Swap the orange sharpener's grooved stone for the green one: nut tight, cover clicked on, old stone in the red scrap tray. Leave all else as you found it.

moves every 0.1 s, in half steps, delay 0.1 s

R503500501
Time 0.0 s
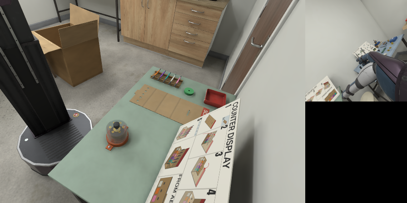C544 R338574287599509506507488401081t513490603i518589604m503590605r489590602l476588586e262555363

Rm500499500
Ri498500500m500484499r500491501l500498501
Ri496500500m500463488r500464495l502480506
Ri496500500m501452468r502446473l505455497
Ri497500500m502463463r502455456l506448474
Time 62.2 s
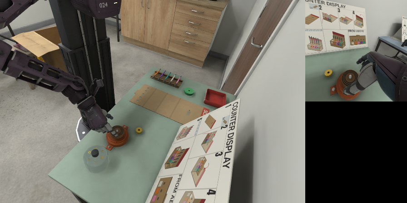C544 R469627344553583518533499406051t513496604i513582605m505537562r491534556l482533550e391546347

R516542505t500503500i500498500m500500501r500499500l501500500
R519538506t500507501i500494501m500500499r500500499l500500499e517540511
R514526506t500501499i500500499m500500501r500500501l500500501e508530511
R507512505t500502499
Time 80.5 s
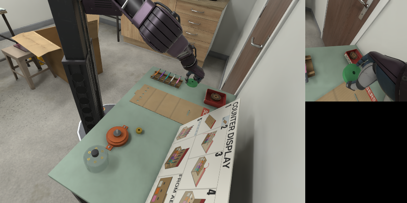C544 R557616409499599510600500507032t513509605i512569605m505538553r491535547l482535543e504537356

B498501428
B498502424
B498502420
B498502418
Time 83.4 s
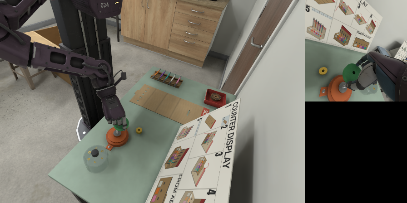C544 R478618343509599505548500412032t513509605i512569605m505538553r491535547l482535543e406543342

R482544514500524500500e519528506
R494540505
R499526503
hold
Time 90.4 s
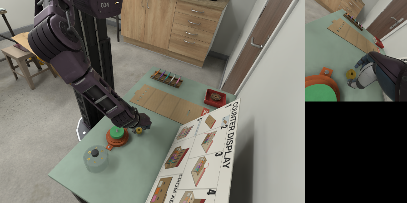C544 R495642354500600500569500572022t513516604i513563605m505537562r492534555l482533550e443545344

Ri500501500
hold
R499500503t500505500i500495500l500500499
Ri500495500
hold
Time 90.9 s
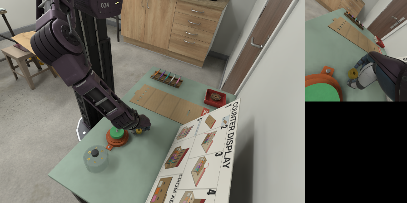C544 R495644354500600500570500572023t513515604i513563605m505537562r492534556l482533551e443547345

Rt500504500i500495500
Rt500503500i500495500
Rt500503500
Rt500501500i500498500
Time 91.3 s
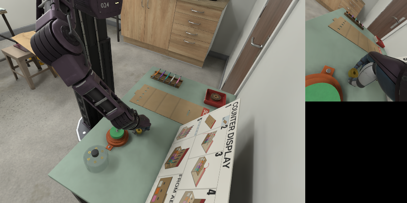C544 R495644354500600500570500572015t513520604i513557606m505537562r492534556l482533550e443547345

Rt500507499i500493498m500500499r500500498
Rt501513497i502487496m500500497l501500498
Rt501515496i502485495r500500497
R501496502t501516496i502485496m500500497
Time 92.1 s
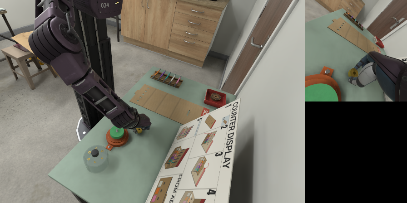C544 R495642354500600500570500572012t513522604i513555605m505537557r492534552l483533547e442546344

R490460498m500500498r500500498l500500498
R492470497i503485495m500500498r500500498
R495484498
Rm500501498r500501498l500501499
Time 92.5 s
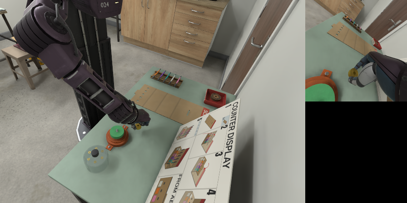C544 R494635353500600500570500572012t513522604i513555605m505537555r492533550l482533545e439540341

hold
hold
R488484499500504500500e476492492
R471468492500508500500r500501499l500501499e454480486
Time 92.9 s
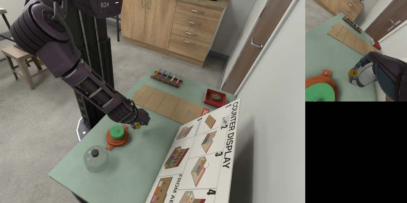C544 R493634353500600500570500572013t513521605i514555605m505538553r492534548l482534544e438539341

R445456481500514500500e417472483
R425456473500518500500e396472486
R416466469500520500500e397480493
R424482472500518500500r499501499e406488501
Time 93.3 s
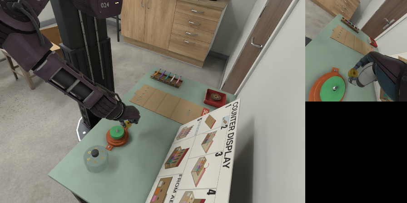C544 R482626349500600500577500564013t513521605i514555605m505538553r492535548l482535543e424534338

R451506483500512500500
R476524492
R495522498
hold
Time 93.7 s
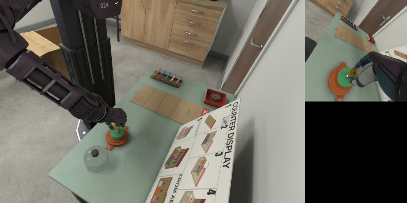C544 R473628345500600500581500559013t513521605i514555605m505538553r491536547l482535543e412535339

R501500502
hold
hold
hold
R502500504
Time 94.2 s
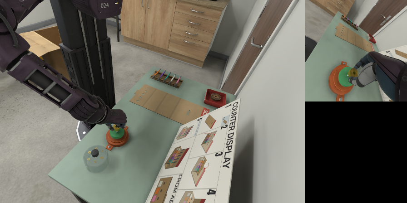C544 R473628345500600500581500559013t513521605i514555605m505538553r491536547l482535543e413536339

R502504504
R500508504
R499508503
R501508502
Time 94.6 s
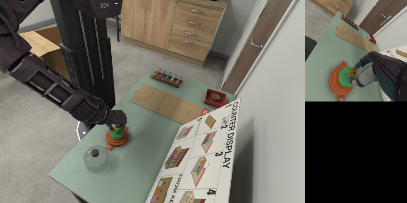C544 R473630346500600500581500559013t513521605i514555605m505538553r491536547l482535543e413536339

R501506502
R501506502
hold
hold
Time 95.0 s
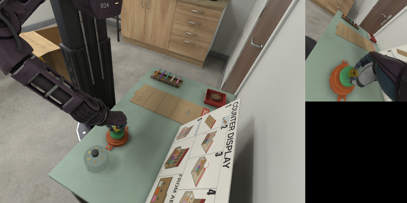C544 R473631346500600500581500559013t513521605i514555605m505538553r491536547l482535543e413538339

hold
R501500502500520500500
R500500500500544500500
R501500502500572500500
R501500502500594500500t503515496
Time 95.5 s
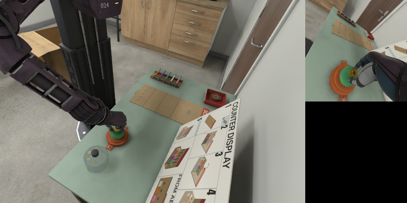C544 R473631345500600500585500552013t513521605i514555605m505538553r491536547l482535543e412537339

R503498501500608500500e509478495
R503498501499610498500e496504502
R501500502498610501500i501487496e482536509
R499500503500610500500e482554514
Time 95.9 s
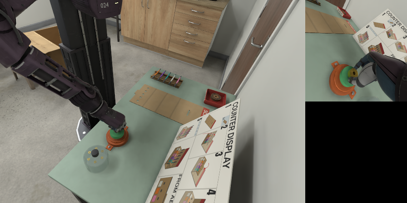C544 R473631345501600500598499482013t513520605i514554605m505538553r491536547l482535543e412534339

R498500501501610502500
R499500503501610502500
R501500502498612501500
R500500504498608501500e562542511
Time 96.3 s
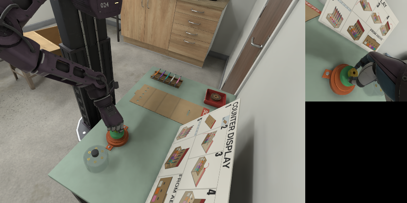C544 R473631345500600500560500420013t514521605i513555605m505538553r491536547l482535543e413543341

R501502506500594500500e589506501
R503502505500576500500e613468496
R501500502498566501500e614450497
R500500500499572503500e606458508
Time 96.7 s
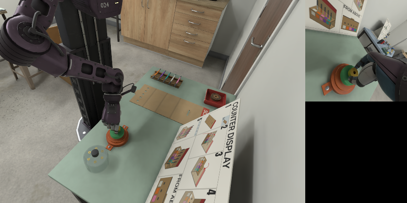C544 R473631345501600500501500400012t514522604i513556605m505538553r491536547l482535543e428545341

R500500500501590502500e589472515
R501500502501582502500e562486515
R501500502500550500500t500515496
hold
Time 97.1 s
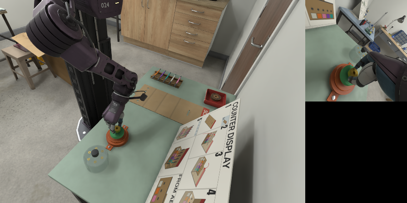C544 R473631345500600500450500413013t515521605i513555605m505538553r491536547l482535543e446539343

hold
hold
R502500504501496502500t500508498i500493498
R502500504500486500500t500499500i500499500
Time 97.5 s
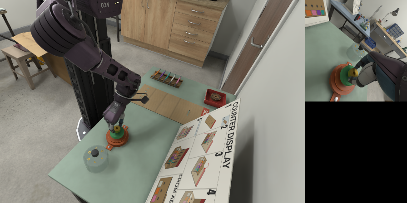C544 R473631345500600500444500417013t514521605i513555605m505538553r491536547l482535543e447539344

R501500502500448500500t500498500i500502500
R501500502500410500500t500496500i501504500e464494487
R500500504500388500500t500494500i501507500m500499502r500500501l500500501e424502479
R500500504502380499500t499494500i500506500m500499505r501497503l501498502e388514479
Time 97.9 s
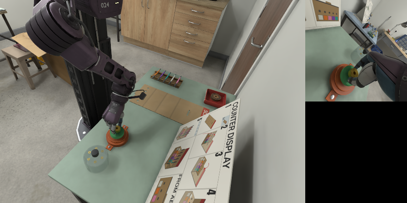C544 R473632345500600500472500404016t514519605i513557605m505538553r491536547l482535543e444538342

R500498504502380499500t499497500m500498506r500498505l500498505e366516484
R501498502499380498500t499500500m500499506r500499503l500499503e364510494
R501498502498380496500m500500505r500500502l500500502e373504503
R500498500499378498500r500500502l501500501e394496508
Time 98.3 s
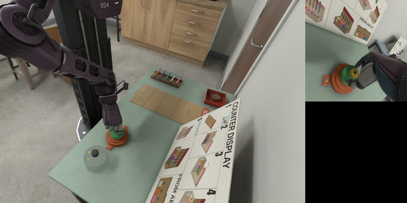C544 R473632346499600501549501413023t513514605i513563605m505536559r491534551l482533547e422540339

R499496498499380498500
R499496498501380497500l500500501
R502498499501380497500r500500502l500500501
R503498501502380499500l500500501
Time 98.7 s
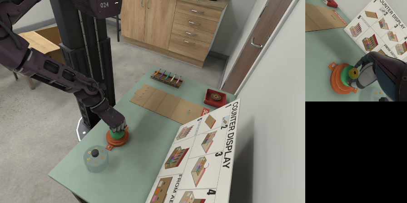C544 R473632346499600499597500475022t513515605i513563605m505536562r492534553l482533548e408537340

R503498501502380499500r500500502l500500501e556486491
R502496499502380499500l500500501e548508497
R498498501501380502500r500500501l500500501e545530504
R497500499499382503500
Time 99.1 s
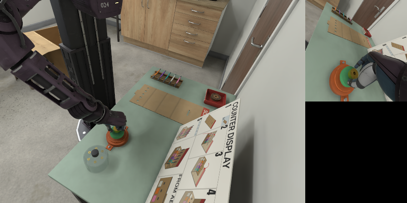C544 R473631346501600500584499554022t513515605i513563605m505536562r492534555l482533549e417534338

R498500501499380503500
R503498501500380500500t500505500i500495500
R504498503500380500500e581526517
R503498501500388500500t500505500i500495500
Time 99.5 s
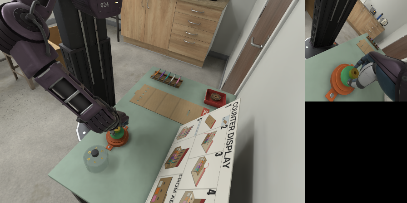C544 R473632345501600500519500598021t513516605i513563605m505536562r492534555l482533550e430540340

R501498502499414503500t500505500i500495500
R504498503499448503500t500504500i500495500
R502498504498482501500t500505500i500494500
R501498502500510500500t500504499i500495499
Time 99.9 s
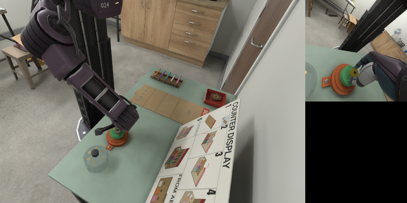C544 R473631345500600500461500592013t513521605i513557606m505536562r492534555l482533550e441542343

R501500502500552500500t500509497i501490497m500500498r500500498l501500499
R501500502500592500500t501515495i502485495m500500497l501500498
R501498502500616500500i502485495r500500497
R501498502499624498500t501516496i502484495m500500497l501500498
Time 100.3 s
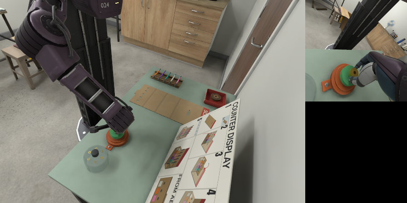C544 R473632345500600500489500599011t513522604i513556605m505536560r492534554l482533549e436542341

R501498502499622498500m500500497r500500498l500500498e407480490
R501498502499622498500r500500498
R501498502500622500500
R501498502500622500500m500500497r500500498l500501498
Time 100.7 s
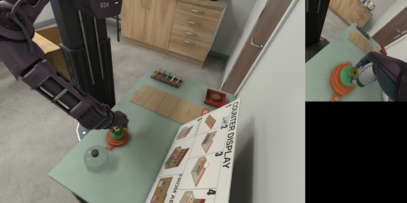C544 R473632346500600500565500576011t512523604i513556605m506537557r492534552l482533546e418539339

R503498501501622497500
R503496501500624496500e490484498
R503498501499624498500t503516495m500501498r500501498l500501498e482512505
R500500500498620501500e472542512
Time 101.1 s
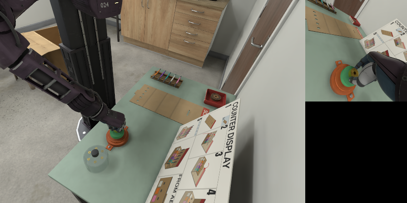C544 R473631346501600501600499502012t512521605i513554605m506537554r492534550l482534545e412534339

R498498501499620503500i502487496
R498498501499622503500
R501500502498622501500i502485495r500501499
R501500502498616501500e561546509
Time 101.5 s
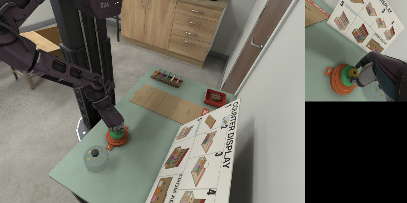C544 R473632345500600501569501428011t513523604i513556605m506538553r492534548l482535543e411542341

R502500504500600500500e571526506
R503500505500582500500e604480496
R502500504498570501500e622452495
R500498500498576501500t501513496i503483495r499501499e624448503
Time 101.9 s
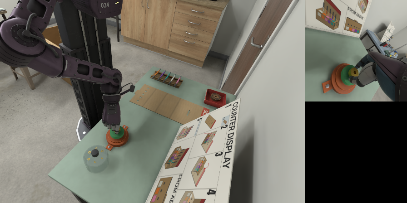C544 R473632346501600501507501400011t513524604i512557605m506538553r492535547l482535543e425547342

R502498499499596503500e607462514
R502496499499594503500e579480518
R501496502499558503500
R501498502500520500500
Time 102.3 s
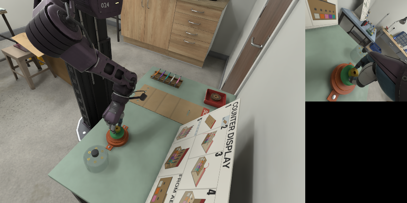C544 R473632345500600500451500413012t513523604i513556605m506538553r491536547l482535543e446539343

hold
hold
R502498504500496500500t501509498i501492498
R501498502500486500500t500501500i500499500
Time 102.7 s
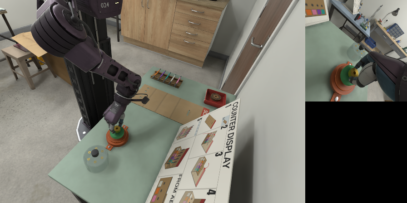C544 R473632345500600500444500417012t512522604i513555605m506538553r491536547l482535543e447539344

R501498502500448500500t500498500i500502500
R499498503500410500500t500496500i500504500e463490485
R500500504500386500500t500494500i500506500m500500502r500500501l500500501e422504480
R498500505500382500500t500494500i500506500m500500505r500499503l500499503e388516479
